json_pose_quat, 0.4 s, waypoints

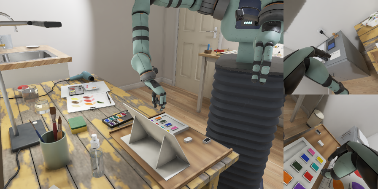R 408 -315 866, 1 0 -100, 42 91 1, 14, tips 13 20 105, 13 58 105, 6 36 62. L 566 -4 1090, 0 0 -100, -100 0 0, 81, tips 13 10 103, 18 -89 104, 3 -89 105. Base. Camera 1067 -34 1209, -81 -44 -37, -48 88 -1
{"right": {"position": [0.408, -0.315, 0.866], "rotation": [0.004, 0.215, 0.977, 0.003], "gripper": 0.014, "thumb": [0.013, 0.020, 0.105], "index": [0.013, 0.058, 0.105], "middle": [0.006, 0.036, 0.062]}, "left": {"position": [0.566, -0.004, 1.090], "rotation": [0.000, 0.707, -0.707, -0.002], "gripper": 0.081, "thumb": [0.013, 0.010, 0.103], "index": [0.018, -0.089, 0.104], "middle": [0.003, -0.089, 0.105]}, "base": [0.000, 0.000, 0.000]}

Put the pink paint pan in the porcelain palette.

{"right": {"position": [0.409, -0.324, 0.880], "rotation": [0.003, 0.215, 0.977, 0.001], "thumb": [0.013, 0.021, 0.105], "index": [0.013, 0.059, 0.105]}, "left": {"position": [0.566, -0.003, 1.090]}}
